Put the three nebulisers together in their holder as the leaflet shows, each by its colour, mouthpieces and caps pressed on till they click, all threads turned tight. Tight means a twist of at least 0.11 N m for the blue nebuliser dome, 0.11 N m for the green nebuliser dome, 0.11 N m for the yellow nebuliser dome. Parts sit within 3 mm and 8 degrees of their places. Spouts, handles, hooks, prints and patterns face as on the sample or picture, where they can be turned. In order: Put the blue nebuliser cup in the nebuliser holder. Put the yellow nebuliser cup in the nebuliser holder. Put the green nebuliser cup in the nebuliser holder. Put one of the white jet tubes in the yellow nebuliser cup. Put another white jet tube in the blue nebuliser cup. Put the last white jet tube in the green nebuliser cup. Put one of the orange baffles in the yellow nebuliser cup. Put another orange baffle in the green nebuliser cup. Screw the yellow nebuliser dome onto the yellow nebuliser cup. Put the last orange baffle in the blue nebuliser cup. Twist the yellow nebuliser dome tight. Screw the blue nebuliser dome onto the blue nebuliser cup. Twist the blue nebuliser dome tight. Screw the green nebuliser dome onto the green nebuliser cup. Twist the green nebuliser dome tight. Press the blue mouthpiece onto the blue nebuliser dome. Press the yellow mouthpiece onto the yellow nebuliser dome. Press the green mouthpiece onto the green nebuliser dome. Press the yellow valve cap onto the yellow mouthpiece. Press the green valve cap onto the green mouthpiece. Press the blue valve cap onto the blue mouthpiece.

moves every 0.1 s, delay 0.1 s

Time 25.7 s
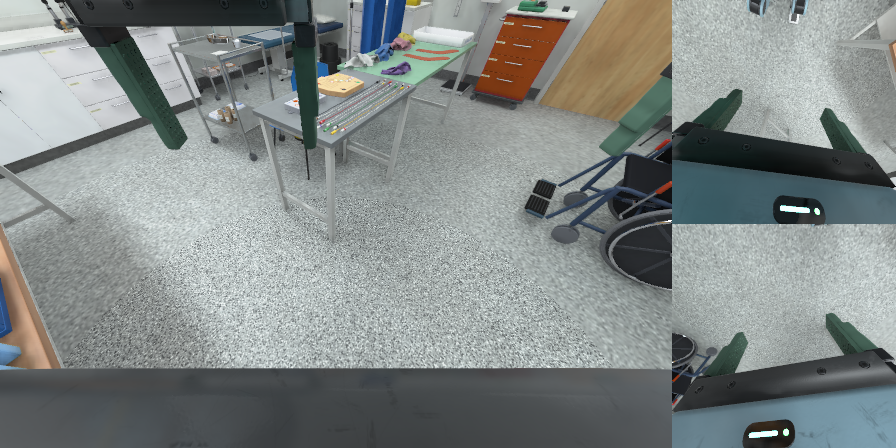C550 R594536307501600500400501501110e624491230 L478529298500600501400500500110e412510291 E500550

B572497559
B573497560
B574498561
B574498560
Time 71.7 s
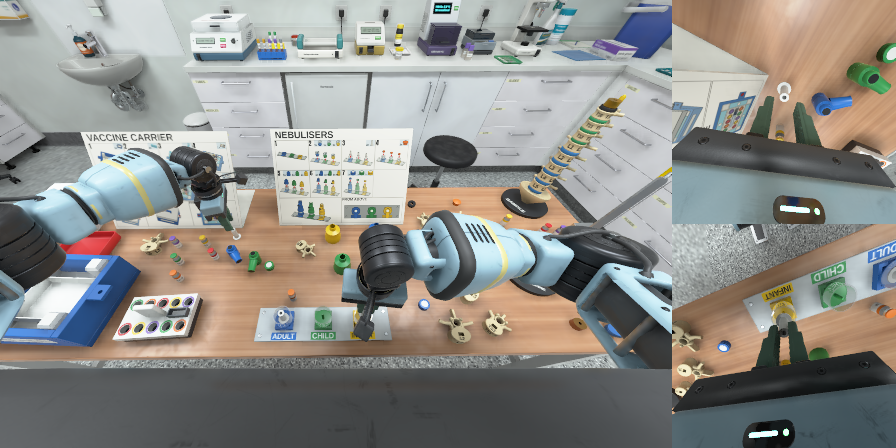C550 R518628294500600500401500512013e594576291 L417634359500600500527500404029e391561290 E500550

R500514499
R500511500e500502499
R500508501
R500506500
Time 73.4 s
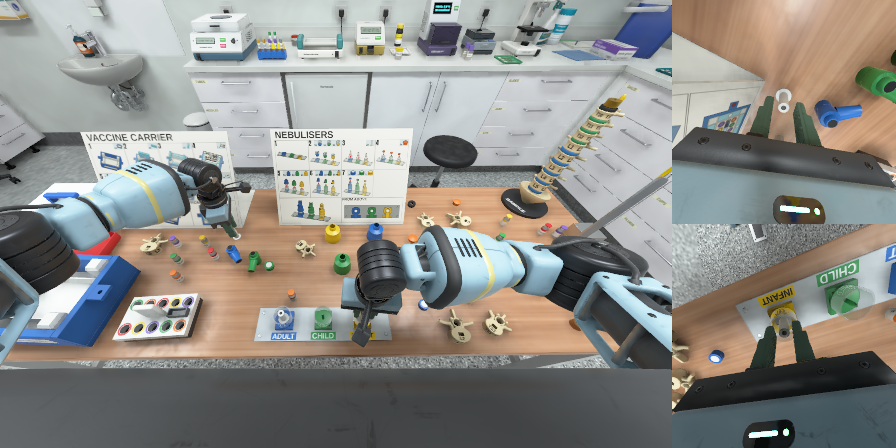C550 R518635294500600500401500512023e594579289 L417642359500600500527500404029e393565290 E500550

hold
L500500500500500500481
hold
hold
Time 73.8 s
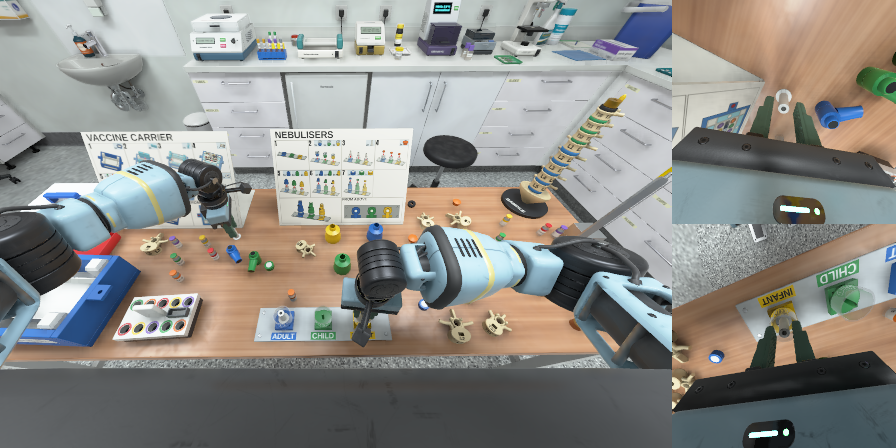C550 R518635294500600500401500512023e594579289 L417642359500600500527500404016e393565290 E500550

hold
hold
L500500500500500500497
L500500500500500500497
L500500500500500500506
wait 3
R500493500 L500491500
R502485502 L501479499
R511477513500497500500 L505463496
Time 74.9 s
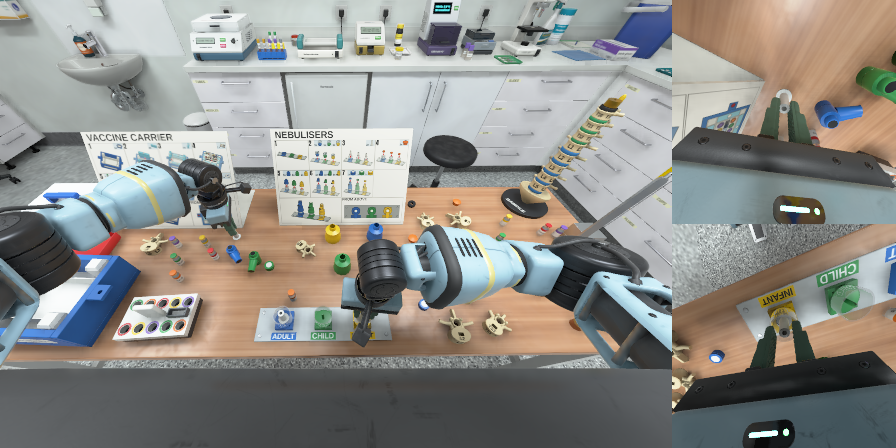C550 R518633294500600500401500512023e594577290 L417639359500600500527500404013e392563290 E500550

R522476525500493500500 L511453489e485475496
R532486537501485500500 L526460476
R537500543501477500520 L540477463
R539507546501470499500 L548490457
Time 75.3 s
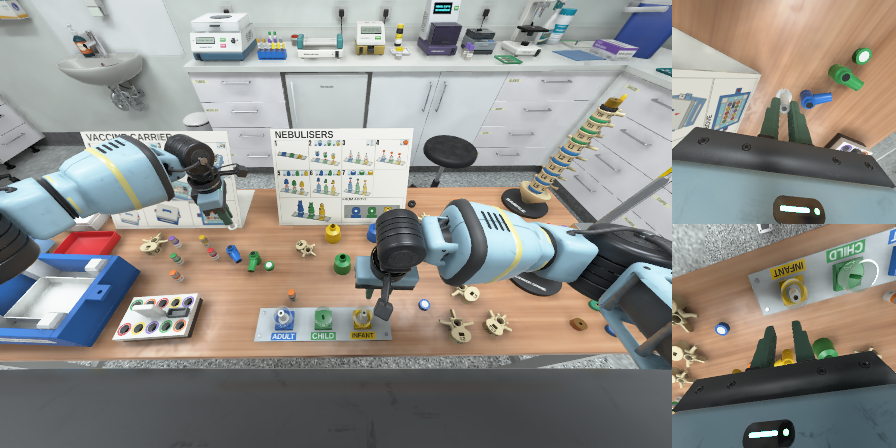C550 R531626309499600500401499490026e605569288 L428622349500600501527501404013e385555287 E500550

R538510547501466499500e517486493 L549497455
R538513547501464500500e512488495 L551500454499500500500
R537515544501466500500 L551500455
R530517534501472499500 L551501454
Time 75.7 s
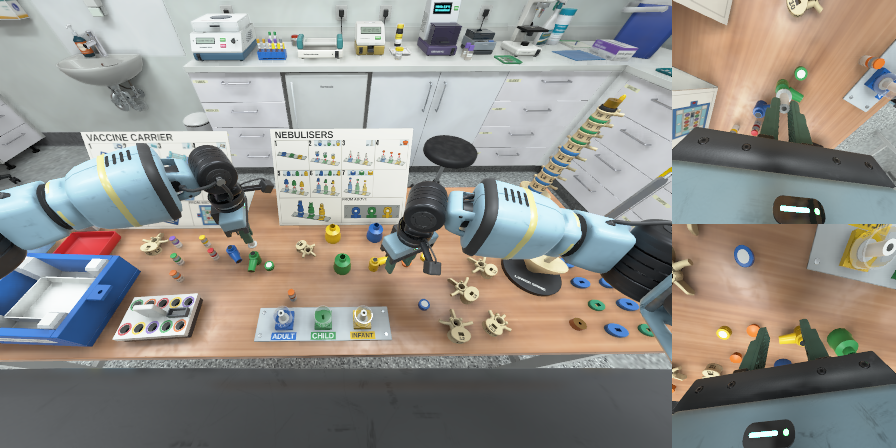C550 R548631328499600500418499443043e610565286 L450621330500600501527501404013e387555288 E500550

R520516524501480499500 L550500455
R510514512501489500500 L549500456
R504510505 L549500455
R501506502 L550500455e537506518
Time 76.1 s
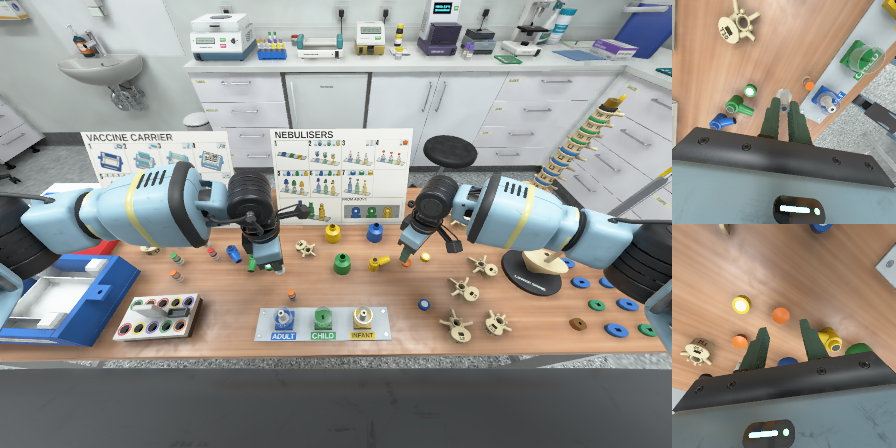C550 R554637335499600500430499429043e610567285 L469621313500600501527501404013e397559294 E500550

R500503500 L548501457
L538504466
L527507475
R499500500 L515506486
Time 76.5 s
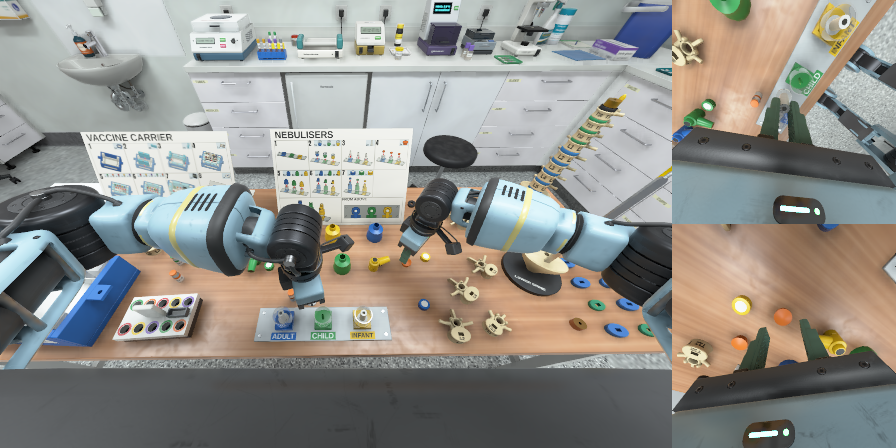C550 R554638335499600500430500429043e610567285 L487622296500600500527500404013e412562300 E500550

L507505494
L502504498
hold
L500501500
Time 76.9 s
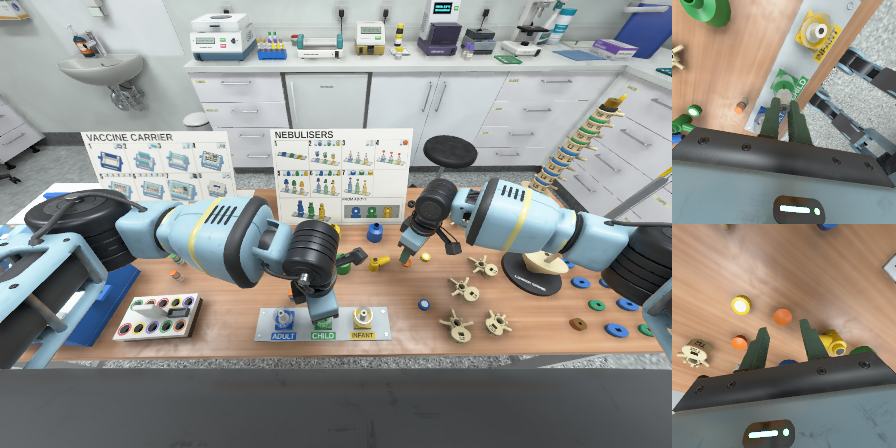C550 R554638335499600500430500429043e610567285 L491624293500600500527500404013e414564300 E500550

hold
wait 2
L501507501500500501500
L502514502
L501517501
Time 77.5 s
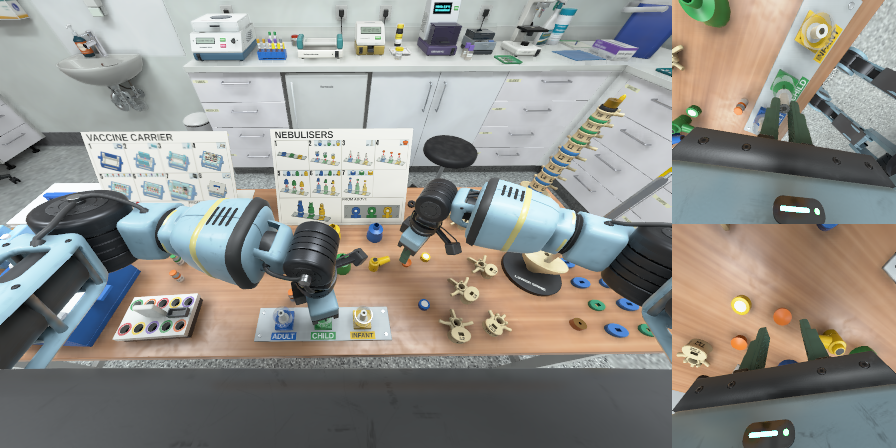C550 R554638335499600500430500429043e610567285 L491626293500600500527500404013e416565300 E500550

L500516501
R500500500 L500512500
L500510500
L500508500
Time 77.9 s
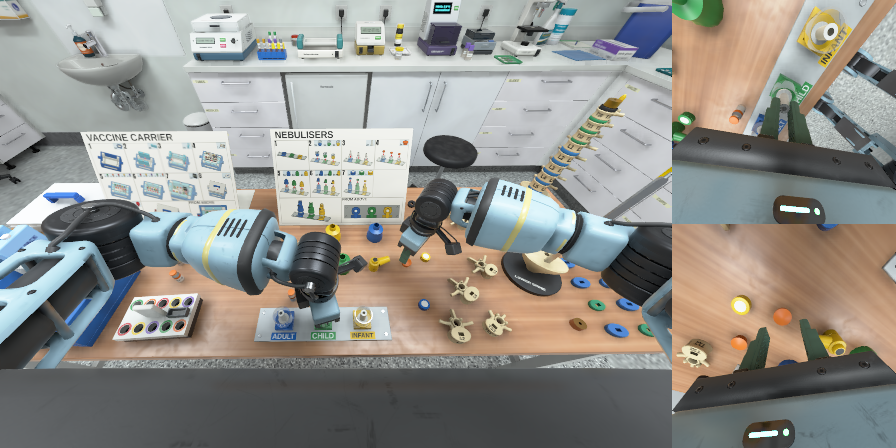C550 R554638335499600500430500429043e610567285 L491632293500600500527500404013e416568299 E500550

L500507500
L500505500
L500504500
hold
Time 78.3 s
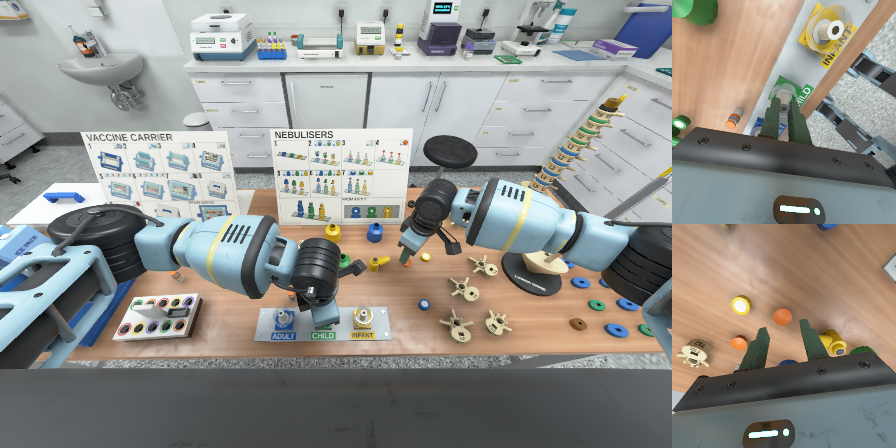C550 R554638335499600500430500429043e610567285 L491635294500600500527500404013e416570298 E500550

hold
hold
R502507499 L500500500500500500511
R503513498
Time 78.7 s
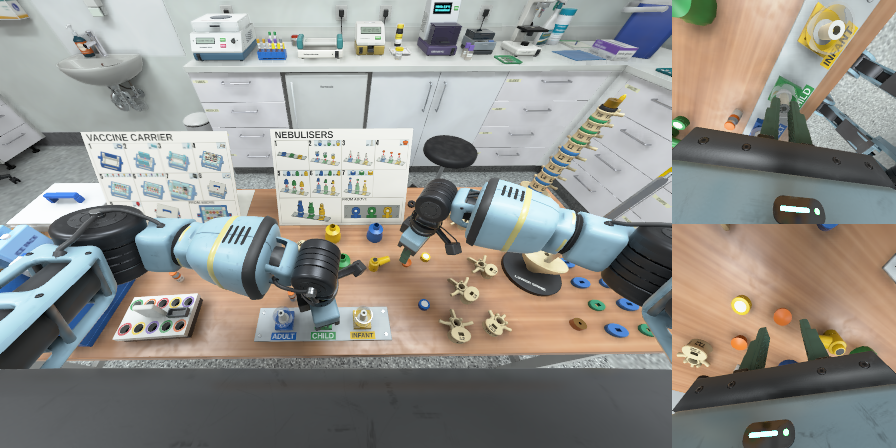C550 R554638335499600500430500429043e610568285 L491635293500600500527500404013e416570298 E500550

R502517499
R501516500
R500514500
R500510500
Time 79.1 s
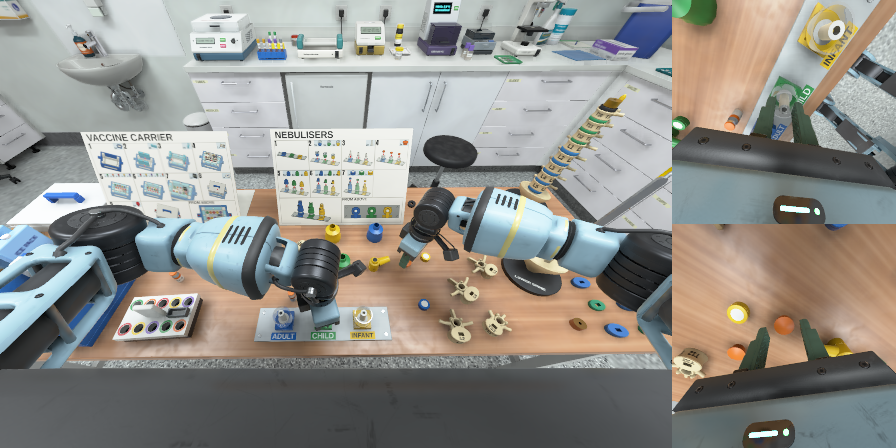C550 R555645334500600500430500429043e609571284 L491635293500600500527500404024e416570298 E500550

R500508500
R500506500
hold
hold
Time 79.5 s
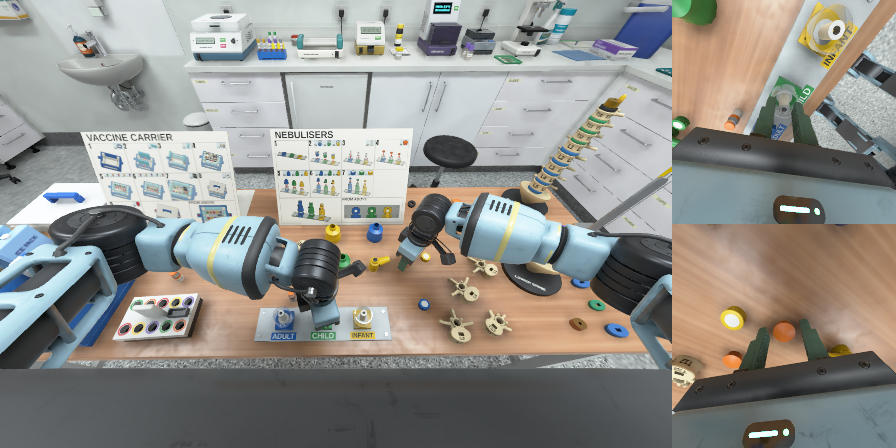C550 R555648335499600500430500429043e608572284 L491635293500600500527500404024e416570298 E500550

R500500500500500500481
hold
hold
hold
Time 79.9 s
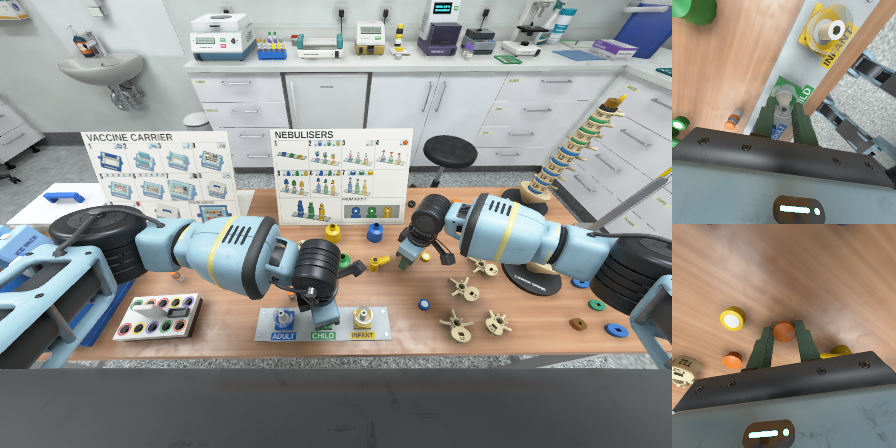C550 R555648335500600500430500429028e608572284 L491635293500600500527500404024e416570298 E500550

hold
R500500500500500500496
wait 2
R500492500 L498492500
R499482499 L494482500500499500500
R495467494e506483502 L479472501500495500500
R488457486e507479503 L462466501500490500535
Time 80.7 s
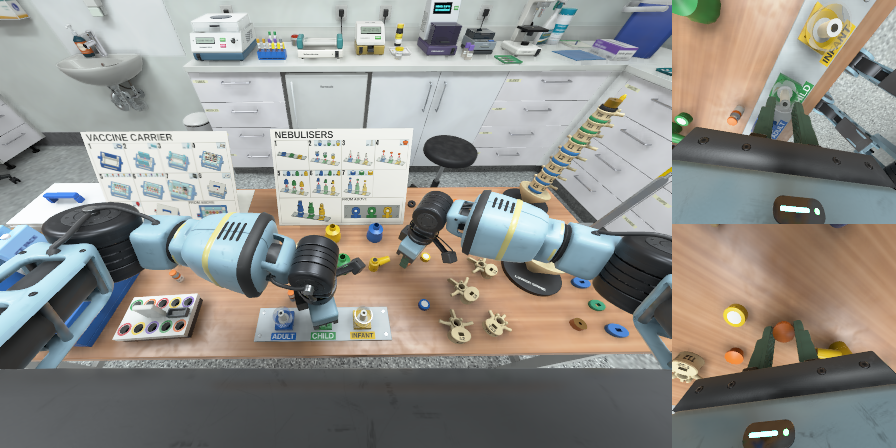C550 R554643334499600500430500429028e610568284 L489630293500600500528500404024e411566298 E500550

R476460473 L448468500500483500500
R467472460 L441476499500478500500e441481474
R461481455 L438479501500476500500e440481465
R459486453 L437480501499474500500e441482457
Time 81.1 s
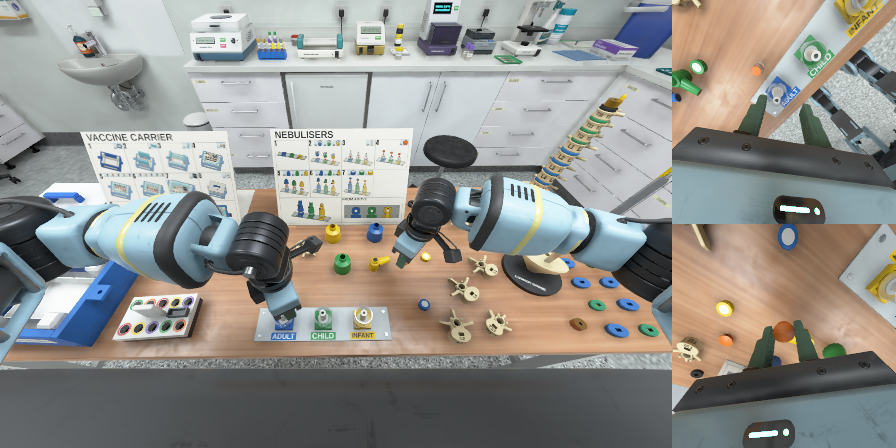C550 R543628321500600501430500429028e609564286 L466617294500600501553500415059e386557287 E500550

R459489452 L437482501499474500500e446483452
R460490454 L439483501500476500500e453484448
R466493461499500500500 L445486500500480501500
R473497469 L454491500500484501500
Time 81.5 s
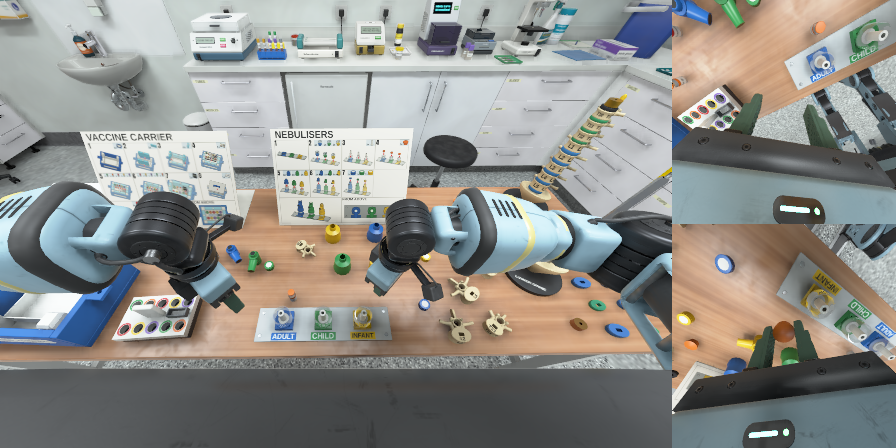C550 R525623302500600501430501429028e599566292 L439609294501600501581500441059e365551265 E500550

R483503480 L471499500499491500500
R491503490 L485502501500496500500
R497504496499500501500 L494503501
R499503499 L498503501
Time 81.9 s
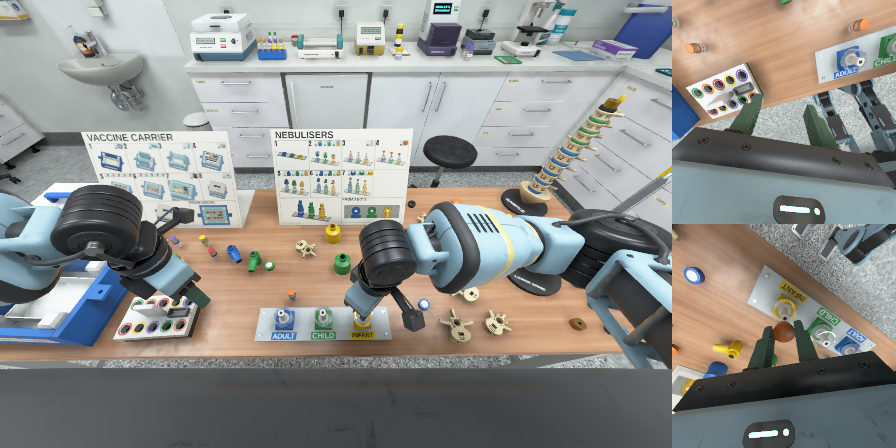C550 R518624294500600500430500429028e594569293 L427609294500600500587500451059e361550257 E500550

hold
L500501500
R500501500
hold
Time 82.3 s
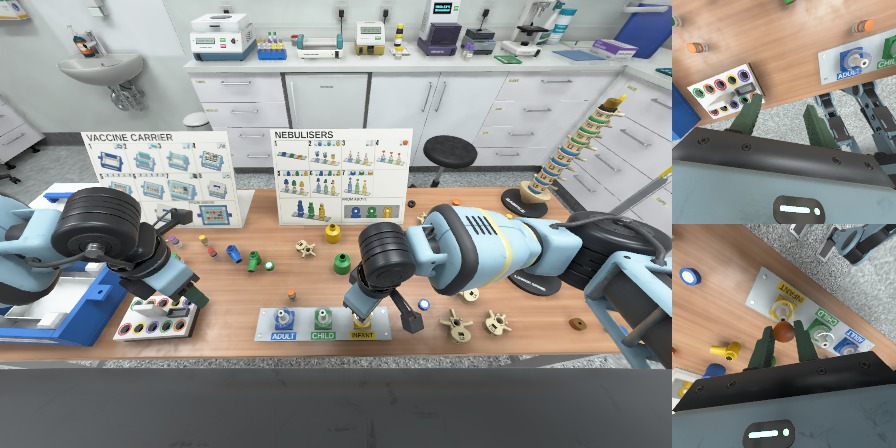C550 R518625294499600500430499429028e594569293 L427609294500600500587500451059e361550257 E500550

hold
hold
R500506501
R500512501
R500515501
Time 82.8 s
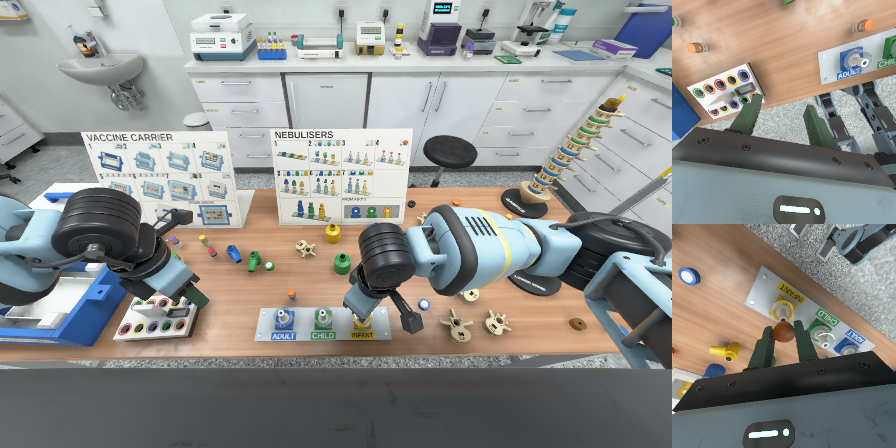C550 R518626294499600500430500429028e594571293 L427609294500600500587500451059e361550257 E500550

R500513500
R500511500
R500509500
R500507500
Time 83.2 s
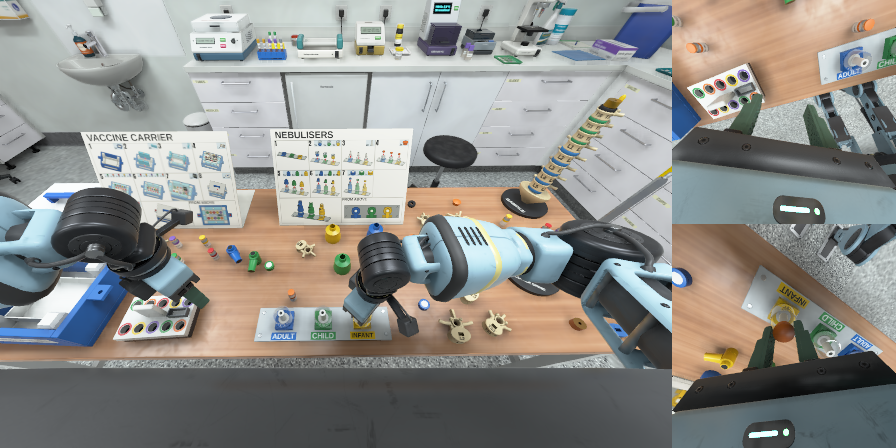C550 R518632294500600500430500429028e594573292 L427609294500600500587500451059e361550257 E500550

R499506500
R499505500
R500503500
hold
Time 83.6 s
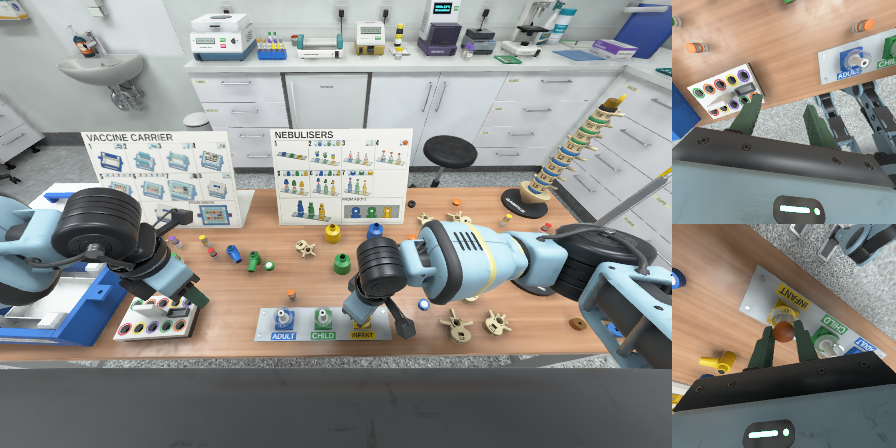C550 R518634294500600500430500429028e594575291 L427609294500600500587500451059e361550257 E500550

hold
R500500500
hold
R500500500500500500512
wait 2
